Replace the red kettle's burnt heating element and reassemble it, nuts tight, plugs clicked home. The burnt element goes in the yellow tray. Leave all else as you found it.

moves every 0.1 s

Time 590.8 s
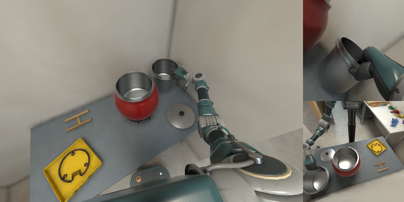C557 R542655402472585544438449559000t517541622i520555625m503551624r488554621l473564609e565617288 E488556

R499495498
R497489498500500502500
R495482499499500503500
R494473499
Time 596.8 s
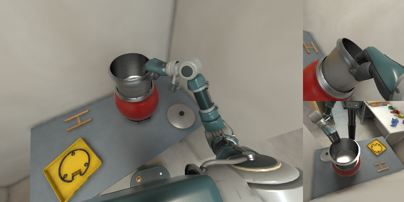C557 R495601347458587527421451536000t516540622i520555625m503550624r488552621l472560609e573621277 E488556

R500520498e498507486
R500519498e500507486
R500516498e500506488
R499509497e499502493
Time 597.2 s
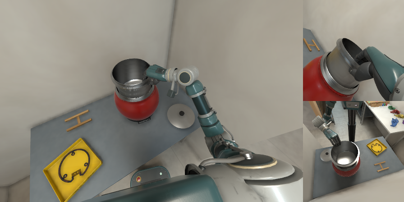C557 R495609347458587527421451536000t516540622i520555625m503550624r488552620l472560609e573624272 E488556

Re499500497
hold
hold
R500503498
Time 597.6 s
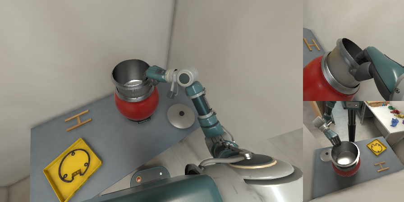C557 R495610347458587527420451536000t516540622i520555625m503550624r488552620l472560609e573624271 E488556

R500509498502500501500
R499516498
R499519498
R499520498
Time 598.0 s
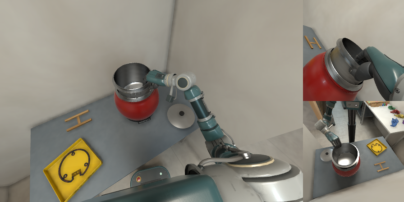C557 R495618347459587527420451536000t516540622i520554625m503550624r488552620l472560609e574626268 E488556

R499518498
R499510498
hold
hold
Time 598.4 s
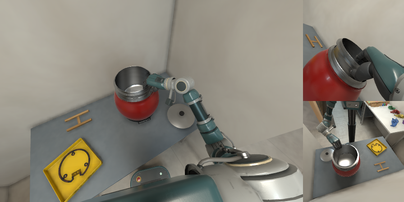C557 R495622347459587527420451536000t516540622i520555625m503550624r488552620l472560609e573627265 E488556

hold
R499498499501500501500
R499500499500500499500
R499501499500500498500
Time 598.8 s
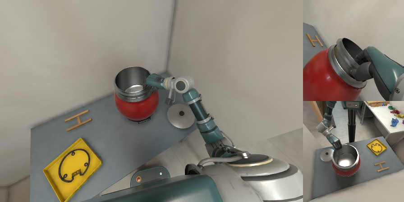C557 R495623347461588526419454536000t516540622i520554625m503550624r488552620l472560609e573627265 E488556

R499502498500500497500
R499502498499500497500
R499502498499500498500
R499501499499500498500
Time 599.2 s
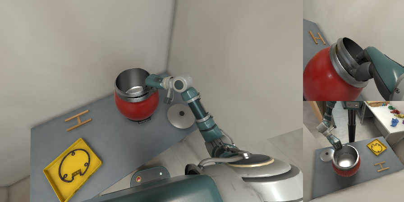C557 R495625347465591523417458537000t516541622i520554625m503550624r488552620l473559609e574626267 E488556

R499501498500500497500
R499500498
hold
hold
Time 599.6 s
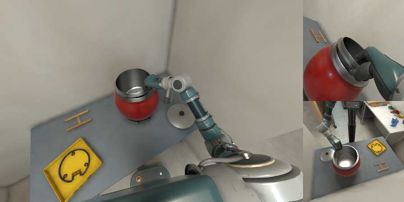C557 R495626347467592523416461537000t516541622i520554625m503550624r488552620l473558609e573626268 E488556

hold
R500499498499500498500t498529486i499480491m502493496r501494496l499498499
Rt498510497i500493498m501498499r500498499l500499500
Rt500499500i499500500m499500500r500501500l500501500
Ri499501500m499501500r500501500l500502500
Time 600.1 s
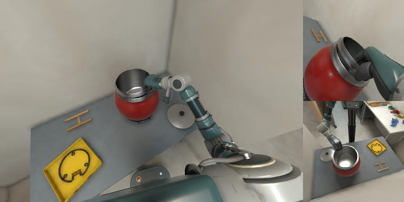C557 R495626347469592522415463538000t517540623i520556626m503551624r487553621l473559609e573625269 E488556

R500499498t499498499i500501499m499502499r500502500l500502500
Rt499498499i500501499m500502499r500502500l500503500
Rt499494501i500505500m500507500r500506500l499506500
Rt498485502i500512500m501514500r500508500l500510501
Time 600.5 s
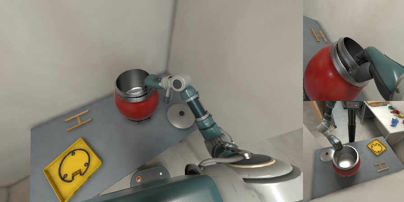C557 R495626347469592522415462538004t517538622i520559625m502555624r487556621l473563609e573625269 E488556

R500499498500500500500t498476502i500517500m500514501r500512501l500513501
Rt498468501i501515500m501518501r500516501l500513500
R500501499t499474500m501512501r500513501
Rt500495500r500509500
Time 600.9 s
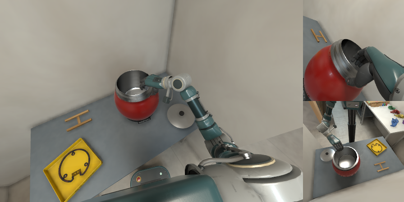C557 R495626347468592522416462538053t515508624i521577625m503575625r487573622l472578609e573625269 E488556

Rt500507501m501502500
Rt500510501r500502500
hold
Rt500503500
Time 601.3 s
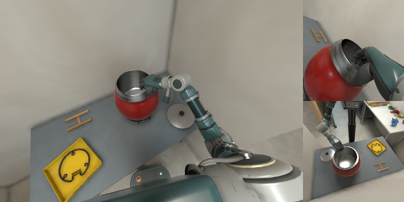C557 R495626347469592522416462538047t515515625i521577625m504577625r487577622l472579609e573625269 E488556

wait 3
R499500499
hold
hold
R499500499
hold
hold
R499490498e497499503
R500480498t500497500i500503500m500503500r500503500l500504500
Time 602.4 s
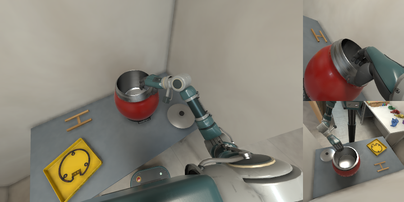C557 R495625347469592522416462538046t515516624i521577625m504577625r487577622l472579609e573625270 E488556

R505474499500501499500
R513476498498502498500r500503500
R530484498496505496500
R545493497495507494500
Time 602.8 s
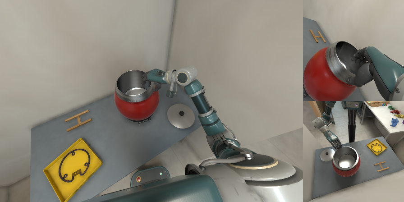C557 R501616347472594521416465542052t515513624i521580625m504580625r487581622l472583609e576622273 E488556

R554502496494508492500e530489489
R554509496494507492500
R549521497494507493500
R543532498494507494500
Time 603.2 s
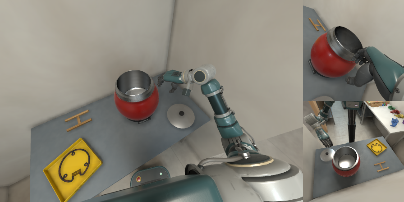C557 R523620346483597515418478553052t515513624i521580625m504580625r487581622l472583609e588618267 E488556

R535542498495505495500
R530548498496504496500
R527551498497504496500e503506477
R526551498497504496500e500506479
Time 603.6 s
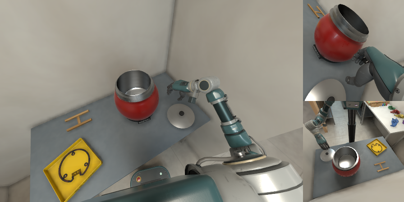C557 R537639346490599510421486559052t515513624i521580625m504580625r487581622l472583609e592619257 E488556

R525551498497504496500e499505483
R526551498497504496500e499503486
R526551498496504496500e498504489
R526550498497504497500
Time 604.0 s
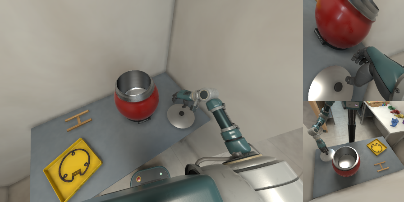C557 R548660345495600505424493564052t515513624i521580625m504580625r487581622l472583609e591621251 E488556

R525549498497504497500
R524546498497503497500
R519536498498503497500
R513525499499502498500
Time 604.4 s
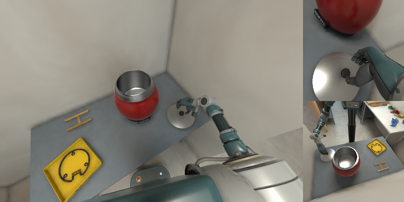C557 R558679344499600500427499568052t515513624i521580625m504580625r487581622l472583609e589622250 E488556

R506513499499501498500
hold
hold
hold
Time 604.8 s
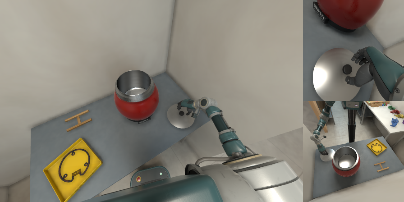C557 R560683344501600499427501569052t515513624i521580625m504580625r487581622l472583609e589622250 E488556

hold
R499508500
R498517502
R498522502
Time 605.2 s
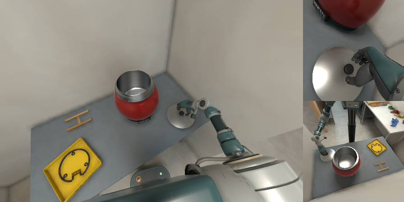C557 R559687345500600499427501569052t515513624i521580625m504580625r487581622l472583609e587623251 E488556

R499521502
R499519500
R499516499
R499509499501500500500
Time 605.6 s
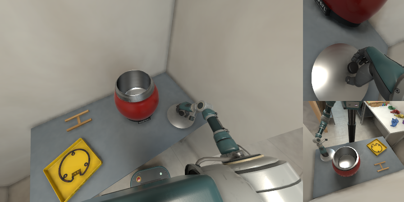C557 R559695346501600499427501569052t515513624i521580625m504580625r487581622l472583609e584625253 E488556

R499503499
hold
Rt500504500i500497500m500497500r500497500l500496500
Rt500509500i500492500m500492500r500491500l500490500
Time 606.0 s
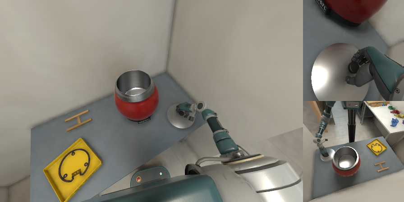C557 R559695346500600500427500569048t515515624i521579625m504578625r487579622l472581609e584625253 E488556

Rt500512500i500488500m500488500r500488500l500487500
Rt500511500i500488500m500489500r500489500l500493500
Rt501506499i500497500m500499500r500495500l500496500
Rt501514496i499494498m500498499r500497500l500497500
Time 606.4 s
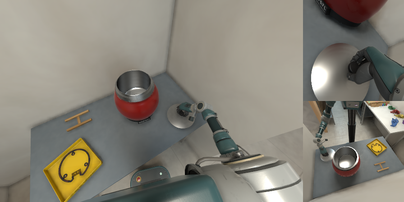C557 R559695346500600500427500569029t515525624i521569625m504569625r487567622l472570609e584625253 E488556

Rt502524492i499489497m500496498
Rt502524492i499486496m500494498
Rt503523493i500483496m500492498r500498500l500498500
Rr500497500l500497500
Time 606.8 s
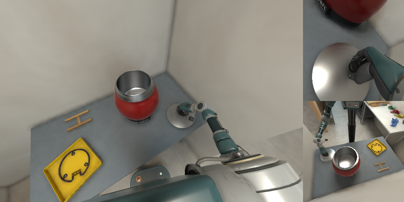C557 R559696346500600500427500569024t515529623i521569625m504568625r487565622l473567609e584625253 E488556

Rt503523492i499483495m501492498
Ri499483495
hold
hold
hold
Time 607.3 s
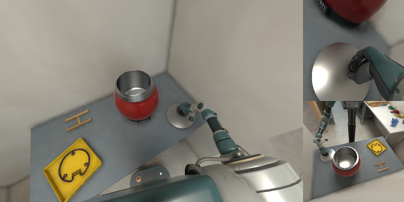C557 R559696346500600500427500569024t515529624i522569625m504567625r487563622l473566609e584625253 E488556

hold
R500497499
hold
hold
hold
